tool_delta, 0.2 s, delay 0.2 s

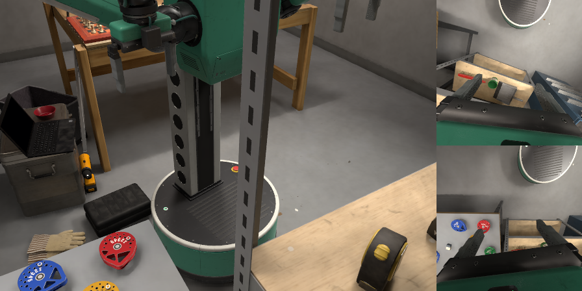R -147 348 734, 0 100 0, 76 0 65, 110. L 290 253 815, 0 100 0, 76 0 65, 110. Camera 666, 0 58 82, 100 0 0

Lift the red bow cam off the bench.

R493489509500500503484 L500500500
